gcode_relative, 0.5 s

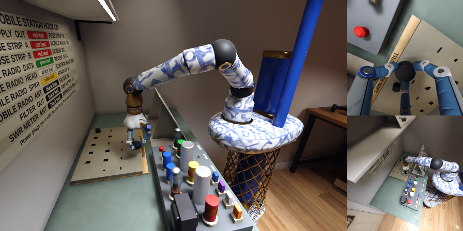R 585 -62 82, 2 -2 -100, 96 -27 2, 33, tips 0 -24 146, 22 13 146, -21 12 146. Base. Camera 756 566 497, -45 -80 -40, -88 48 3

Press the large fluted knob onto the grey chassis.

G91 G1 X-19.0 Y97.3 Z52.8 A0.4 B0.1 C0.0 S17.6
M100 (thumb) 0.0 3.1 -2.0
M100 (index) -4.5 -2.6 -3.6
M100 (middle) 4.7 -2.3 -3.5
